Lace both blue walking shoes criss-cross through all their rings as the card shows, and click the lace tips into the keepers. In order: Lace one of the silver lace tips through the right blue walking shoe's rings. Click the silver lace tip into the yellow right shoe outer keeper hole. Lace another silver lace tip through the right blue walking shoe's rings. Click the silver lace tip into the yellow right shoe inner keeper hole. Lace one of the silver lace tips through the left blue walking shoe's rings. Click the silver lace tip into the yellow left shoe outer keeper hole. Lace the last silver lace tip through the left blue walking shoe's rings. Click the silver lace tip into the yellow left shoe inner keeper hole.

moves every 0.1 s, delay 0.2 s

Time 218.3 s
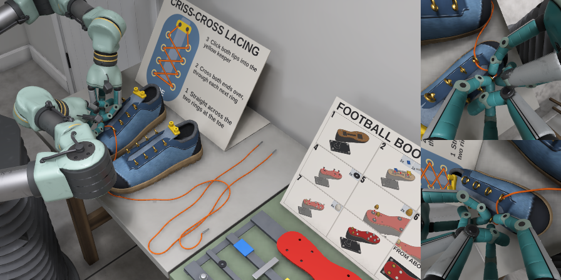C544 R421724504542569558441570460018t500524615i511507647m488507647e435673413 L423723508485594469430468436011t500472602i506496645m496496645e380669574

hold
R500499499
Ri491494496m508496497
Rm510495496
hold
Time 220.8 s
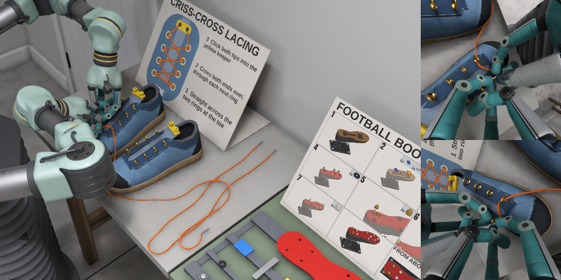C544 R421723504542569558441570460022t500524611i510513644m489511643e435673413 L423723508485594469431468436010t500472601i505498644m494498644e380669574

Rt500500502m505497501 Lt500500501
Rt500500502i499498500 Li482503488
Rt500500502
Rt500500502
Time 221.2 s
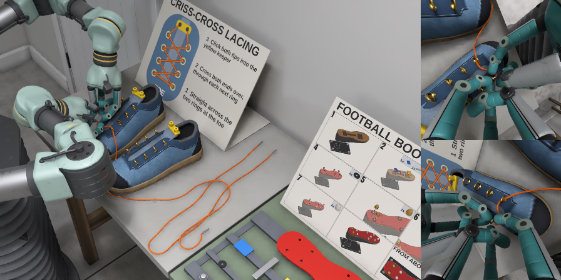C544 R421723504542569558441570460021t500524612i512508646m485508646e435673414 L422723508485594469431467436011t500472600i505497644m495496644e380669574

hold
Rm502499501
hold
R499499499
R499500498m502499499
R498502498m502500498
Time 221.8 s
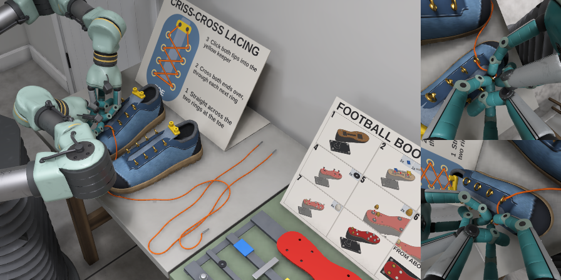C544 R421723504542569558441570460018t500524615i512507646m488507647e435673414 L423723508485594469431467436011t500472601i505496644m495496644e380669574

Rm501500497
Rm501501497
Rm499501499
Rm499501501
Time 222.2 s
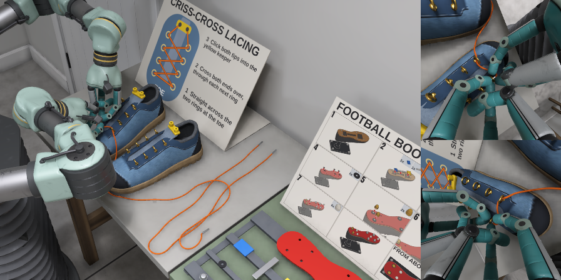C544 R420724504543569559441570460017t500524615i511506646m490506645e435673414 L423723508485594469431467436011t500472601i505496644m495496644e380669574

Rm499500502
Ri498500501m501498502
Ri491496497m509494497
hold
Rm512493494
